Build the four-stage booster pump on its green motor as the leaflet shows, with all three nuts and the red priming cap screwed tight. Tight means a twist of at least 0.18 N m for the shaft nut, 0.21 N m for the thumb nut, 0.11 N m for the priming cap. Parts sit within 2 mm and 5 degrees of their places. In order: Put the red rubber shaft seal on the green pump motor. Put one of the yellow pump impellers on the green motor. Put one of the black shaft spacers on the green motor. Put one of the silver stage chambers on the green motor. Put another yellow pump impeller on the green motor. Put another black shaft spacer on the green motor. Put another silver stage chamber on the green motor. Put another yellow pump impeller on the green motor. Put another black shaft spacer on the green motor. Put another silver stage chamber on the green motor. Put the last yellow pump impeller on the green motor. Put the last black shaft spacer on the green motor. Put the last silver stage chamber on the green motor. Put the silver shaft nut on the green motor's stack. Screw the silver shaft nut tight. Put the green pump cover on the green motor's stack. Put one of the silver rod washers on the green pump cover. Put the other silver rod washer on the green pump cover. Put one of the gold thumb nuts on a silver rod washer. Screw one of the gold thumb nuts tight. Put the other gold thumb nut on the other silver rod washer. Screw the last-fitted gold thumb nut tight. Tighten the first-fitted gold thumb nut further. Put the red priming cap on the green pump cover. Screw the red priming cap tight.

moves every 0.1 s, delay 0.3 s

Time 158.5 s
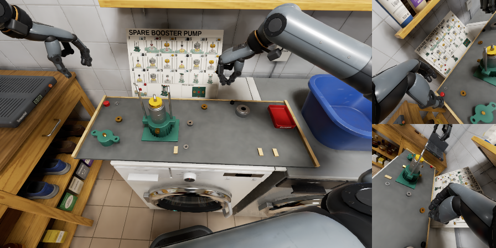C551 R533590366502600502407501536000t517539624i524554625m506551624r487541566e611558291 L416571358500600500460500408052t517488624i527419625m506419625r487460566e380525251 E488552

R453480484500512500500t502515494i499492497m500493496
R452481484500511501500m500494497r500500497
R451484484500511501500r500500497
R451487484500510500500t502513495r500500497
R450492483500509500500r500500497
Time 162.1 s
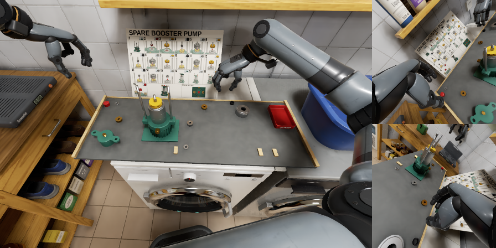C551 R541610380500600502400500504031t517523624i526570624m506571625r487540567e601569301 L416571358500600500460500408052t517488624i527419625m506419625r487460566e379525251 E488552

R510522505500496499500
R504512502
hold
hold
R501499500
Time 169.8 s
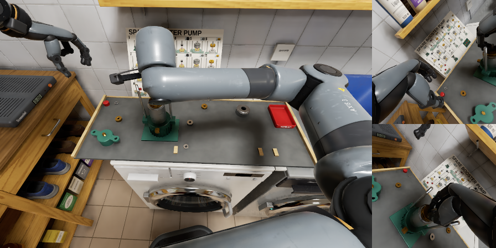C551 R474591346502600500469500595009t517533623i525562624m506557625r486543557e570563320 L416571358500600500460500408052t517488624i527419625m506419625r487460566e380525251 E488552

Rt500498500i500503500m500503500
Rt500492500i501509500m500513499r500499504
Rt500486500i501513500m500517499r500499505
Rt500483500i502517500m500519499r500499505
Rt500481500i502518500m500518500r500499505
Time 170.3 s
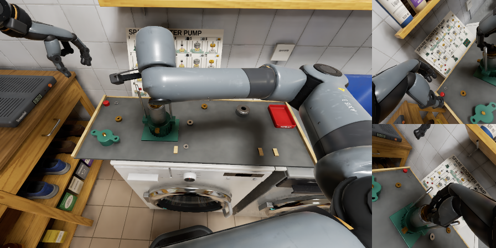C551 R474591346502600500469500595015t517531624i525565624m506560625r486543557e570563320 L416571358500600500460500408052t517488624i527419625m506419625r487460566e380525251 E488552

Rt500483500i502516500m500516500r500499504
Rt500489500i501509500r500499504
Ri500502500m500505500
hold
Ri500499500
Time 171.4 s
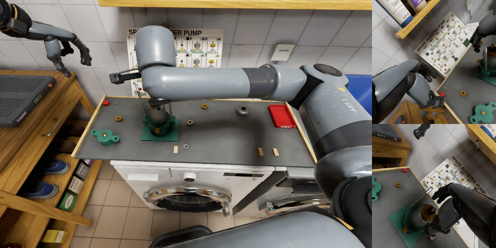C551 R474590346502600500470500595072t516502624i528591625m506591625r487541566e570562320 L416571358500600500460500408052t517488624i527419625m506419625r487460566e380525251 E488552

R544510519500508499500e533497486
R545513518500509498500
R545515517500509498500
R544515516500509498500
R544517515500510497500
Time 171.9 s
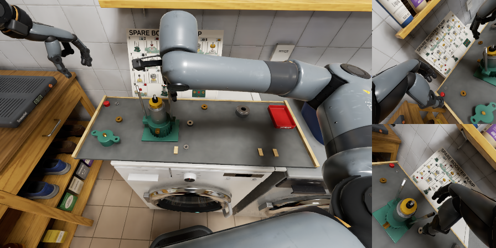C551 R490588353504600499478501598072t516502624i528591625m506591625r487541566e582561316 L416571359500600500460500408052t517488624i527419625m506419625r487460566e379525251 E488552

R544517514500510497500
R544518513501510498500
R544519512501511498500e521496481
R544519510500511497500e520494481
R544520509500510497500e518495481
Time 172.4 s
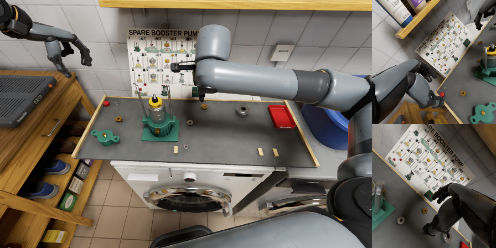C551 R514597362508600498496502600072t516502624i528591625m506591625r487541566e597561307 L416571358500600500460500408052t517488624i527419625m506419625r487460566e380525251 E488552

R544521508500510498500e517495481
R544522508501510498500
R544522507501509498500
R541522506500507498500
R537522504500506498500
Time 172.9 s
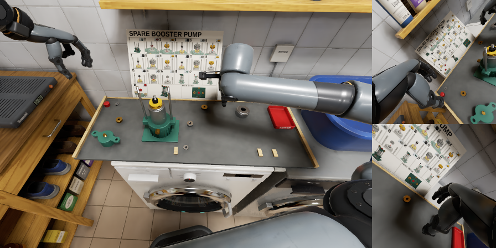C551 R538608367511599497516502599072t516502624i528591625m506591625r487541566e607559296 L416572359500600500460500408052t517488624i527419625m506419625r487460566e379525251 E488552

R529521503500505499500
R520518503500504499500
R512513502
hold
hold
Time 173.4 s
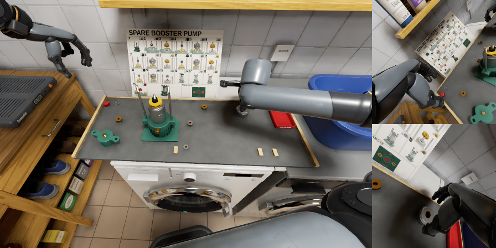C551 R559620370513599496528501596072t516502624i528591625m506591625r487541566e613557288 L416571358500600500460500408052t517488624i527419625m506419625r487460566e379525251 E488552

hold
hold
R500507500501501500500
R500513500
R500515500
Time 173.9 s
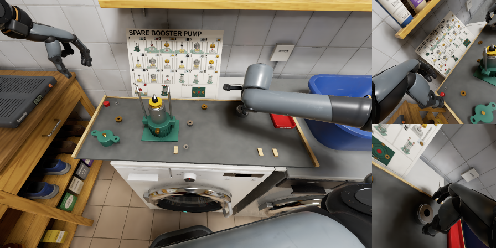C551 R562623371514599495530500595072t516502624i528591625m506591625r487541566e613558287 L416571358500600500460500408052t517488624i527419625m506419625r487460566e380525251 E488552

R500514499
R500511499
R500508500
hold
hold
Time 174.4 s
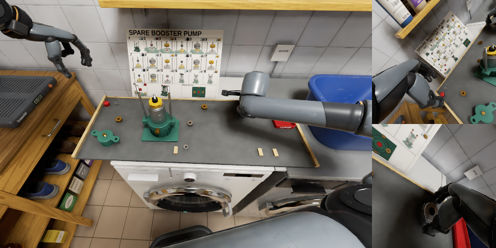C551 R562630371514599496531500595072t516502624i528591625m506591625r487541566e613561288 L416571358500600500460500408052t517488624i527419625m506419625r487460566e379525251 E488552

hold
Rt500502500i500497500m500497500
Rt500504500i499495500m500495500
Ri499494500m500495500
Rt500504500i499495500m500495500
Rt500504500i499495500m500495500
Rt500504500i500495500m500495500
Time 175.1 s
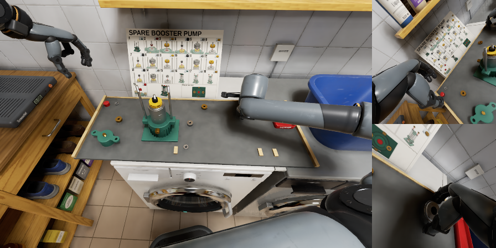C551 R562631371514599496531500595068t516504624i527588625m506589625r487541566e613562288 L416571358500600500460500408052t517488624i527419625m506419625r487460566e380525251 E488552

Rt500504500i500495500m500495500
Rt500504500i500495500m500495500
Rt500504500i500501500m500495500
Rt500499500m500495500
Rt500502500i500498500m500499500
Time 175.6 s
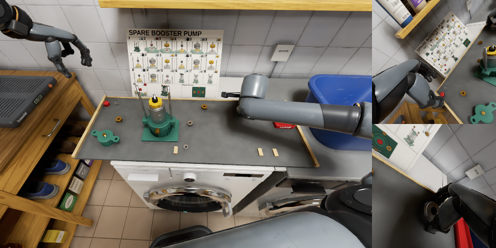C551 R562631371514599496531500595055t517510624i527581625m506581625r487541566e613562288 L416571358500600500460500408052t517488624i527419625m506419625r487460566e379525251 E488552

Rt501507500i500495500m500497499r500500499
Rt501512499i499494499m500496498r500500497
hold
Rt501512499i500494500m500495499r500500497
Rm500494499r500500497
hold
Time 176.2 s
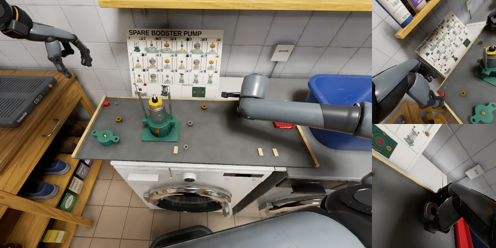C551 R562631371514599496531500595051t517511624i526579625m506578625r487541565e613562288 L416571358500600500460500408052t517488624i527419625m506419625r487460566e380525251 E488552

Rr500500497
hold
R500499500r500501497
R499497500
R498489499499499500500
R496480499499498500500t500511499r500501498
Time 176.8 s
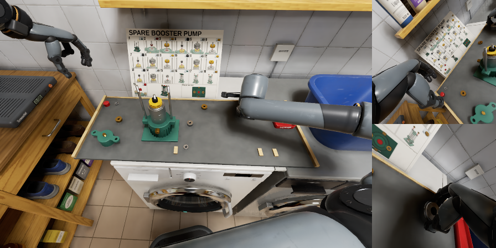C551 R562631371514599496531500595051t517511624i526579625m506578624r487541560e613562288 L416571358500600500460500408052t517488624i527419625m506419625r487460566e380525251 E488552

R488473499500497500500e499488503
R479468497500495500500
R472465496500493500500
R467464495499492500500
R464464495499491500500
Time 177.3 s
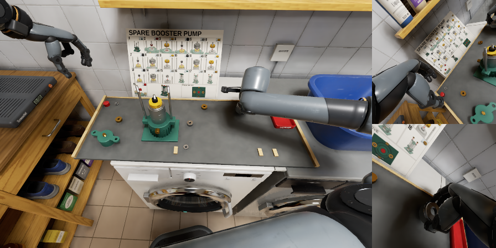C551 R559624370514599496528500596051t516511624i526579625m506578624r486542557e613559288 L416571358500600500460500408052t517488624i527419625m506419625r487460566e379525251 E488552

R462465494500490500500
R461466493500489500500
R461467493500489500500
R461468492500489500500e483495520
R460469491500488500500
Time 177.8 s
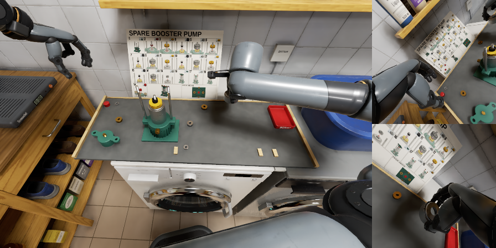C551 R542605368514599498513500599050t516511624i526579625m506578624r486542556e609557294 L416572358500600500460500408052t517488624i527419625m506419625r487460566e379525251 E488552

R460469490500488500500
R459470489500488500500
R459471488499488500500
R459472487499489501500
R458474485500489501500
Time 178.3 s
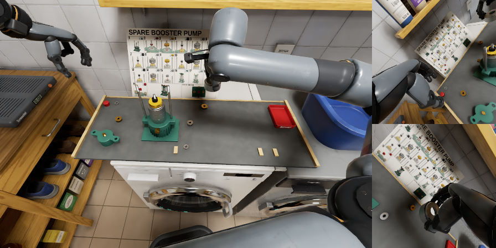C551 R520587363515599501491500600050t516511624i526579625m506578624r486542556e599555305 L416571358500600500460500408052t517488624i527419625m506419625r487460566e380525251 E488552

R457476484500489501500t502511499m500495499e471491517
R456479483500490500500e467490517
R455483482500490500500e467490515
R455492481500491501500e467496513
R458502482501492501500e468500510
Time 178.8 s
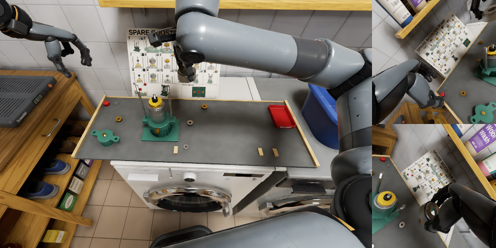C551 R497573356514599504470501595050t516511624i526579625m506578624r486542556e584552315 L416571358500600500460500408052t517488624i527419625m506419625r487460566e380525251 E488552

R470516487501494501500
R484528493500495500500
R495528497
R500522499
R500511500
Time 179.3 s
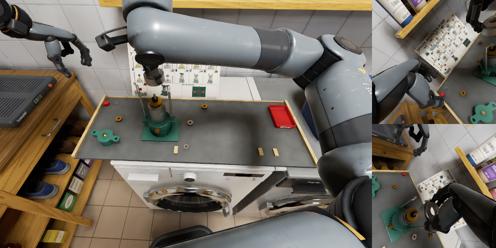C551 R475571347513599506456500590050t517511623i526579625m506578624r486542556e568550322 L416571358500600500460500408052t517488624i527419625m506419625r487460566e380525251 E488552

hold
R500500499
hold
hold
R501501501499500502500
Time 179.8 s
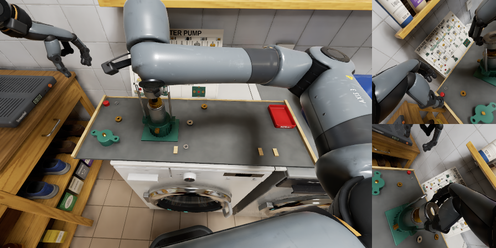C551 R473581347513599507453500589050t517511623i526579625m506578624r486542556e568555322 L416571358500600500460500408052t517488624i527419625m506419625r487460566e380525251 E488552

R501504502499500503500
R501507501
R501508500500500501500
R500512500
R500516500
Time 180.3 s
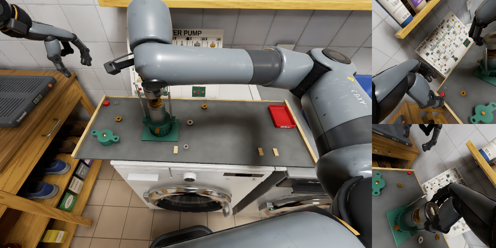C551 R474581347510599506453500588050t517511623i526579625m506578624r486542556e569556321 L416571358500600500460500408052t517488624i527419625m506419625r487460566e380525251 E488552

R500518500
R500517500
R500512500
R500508499
R500505499
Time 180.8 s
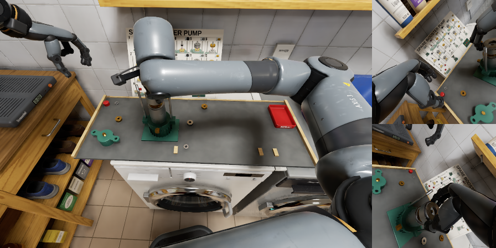C551 R474589347510599506453500588050t517511623i526579625m506578624r486542556e570560321 L416571358500600500460500408052t517488624i527419625m506419625r487460566e380525251 E488552

R500504500
hold
hold
hold
Rt500505500i500497500m500498500 L500487500t500495500i500505500m500506500
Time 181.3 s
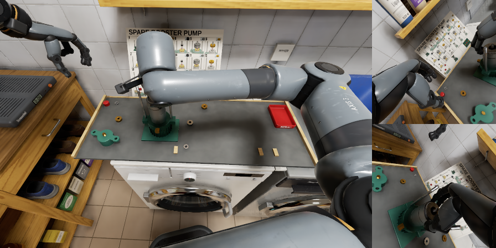C551 R474594347510599506453500588050t517511623i526579625m506578624r486542556e571562320 L416571358500600500460500408052t517488624i527419625m506419625r487460566e380525251 E488552

R500497499t500499500i500499500m500499500 L502475500500499500500
R500487499499500499500i500501500m500501500 L511468499500496500500t500495500i500505500m500506500
R502474500t500499500i500502500m500502500 L523467499499493499500t500496500i500503500
R511465504499498501500t500499500i500503500m500503500e509482499 L536473499499491500500t500496499m500503499e509485509
R522463510499496501500t500497500i500505500m500506500r500499502 L546483498499489500500t500499500m500500499e511484512
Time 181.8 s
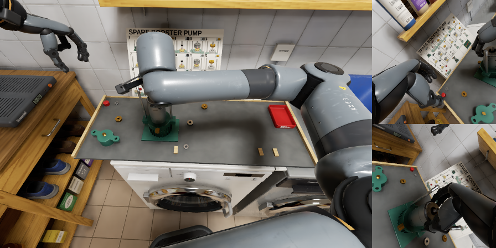C551 R474593347510599506453500588052t517511624i527580625m506578625r486542556e571562320 L416566358501600500461500408045t517485624i526423625m506423625r487460566e380524251 E488552

R533466515499494501500t500494500i501508500m500509500r500499505 L551491498500488500500t500499500e512487514
R540473517499493502500t500496500i501506500r500499505 L552498498500487500500m500499500e515488517
R545479520498493502500r500499506 L551504498500485501500
R546483521498493502500r500499505 L550508498500485501500
R547486521498492502500r500499504 L549512498500485500500
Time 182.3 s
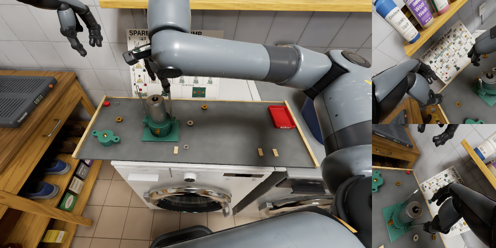C551 R482577351509600504449501586061t517507624i527585625m506584625r487542558e578555319 L436554358502600499478499402038t517481624i526425625m506426624r487460566e385518256 E488552

R548489521498492502500r500500503 L548516498501484500500
R548493522498493502500 L546520498501483500500e531492528
R548496522499493502500 L545524498500483500500e536492528
R548499521499493502500 L543528499500483500500e538496528
R545503520499494502500 L540531499500483500500e539501528
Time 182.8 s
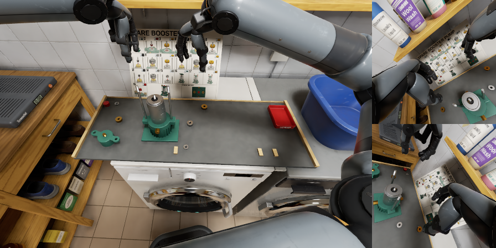C551 R507568361504600502437501577067t516505624i527588625m506588625r487540566e598552306 L463559357501600499506499400038t517481624i526426625m506426624r487460566e397512269 E488552

R536510516499496501500 L536535499501483500500e539505527
R525515511499497500500 L533538499501484500500e540509525
R512511506 L529541499500484500500
R504504502 L526543499500484500500
R500500500500500500500 L521545499501485500500
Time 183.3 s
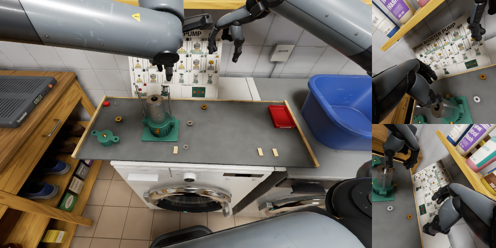C551 R531569372501600501428500569067t516505624i527588625m506589625r487541567e608550295 L486575356501600500538499407038t517481624i526426625m506426624r487460566e417511285 E488552

L518546499501486500500e533522515
L514548499500486500500
L511548499500487500500
L508546499501489500500
L505542499501491500500e519525506
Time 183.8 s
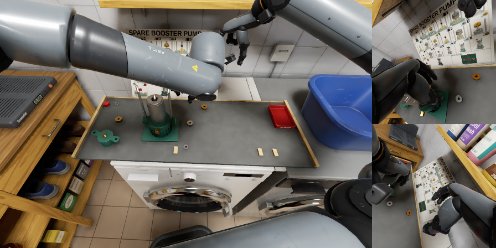C551 R534572374500600500427500568067t516505624i527588625m506589625r487541567e609551294 L499599356500600500563500422038t517481624i526426625m506426624r487460566e438522296 E488552

L502535499500493500500e516521504
L501527500500495500500
L501515500
hold
hold
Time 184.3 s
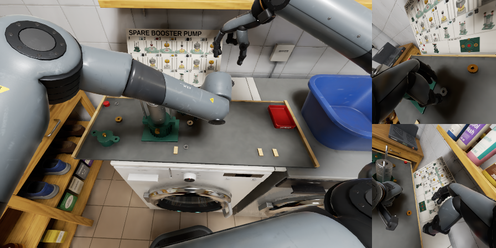C551 R534572374501600500427500568067t516505624i527588625m506589625r487541567e609551294 L503623355500600500577500437038t517481624i526426625m506426624r487460566e450536300 E488552

hold
hold
L500506500
L499512500500499500500
L499513500
L499511500500500500500
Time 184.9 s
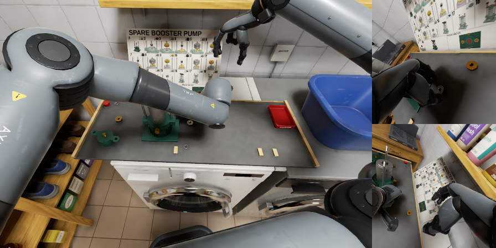C551 R534572374501600500427500568067t516505624i527588625m506589625r487541567e609551294 L504627355500600500578500438038t517481624i526426625m506426624r487460566e451539300 E488552

L500509500
L500507499
L500504499
hold
hold
